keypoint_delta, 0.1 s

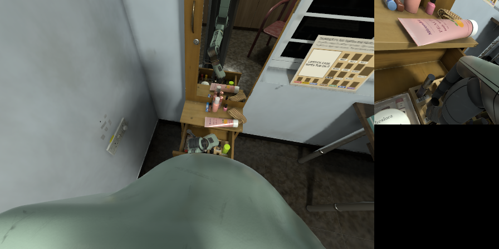R 134 939 410, -6 99 13, 89 0 45, 5, tips 20 38 148, 21 72 150, 8 54 76, -13 52 67. Base. Camera 1005, 0 86 51, 100 0 0

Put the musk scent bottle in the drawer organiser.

R500506500505500502495500498t502512497i502489497m500500500r500500500 B500500500
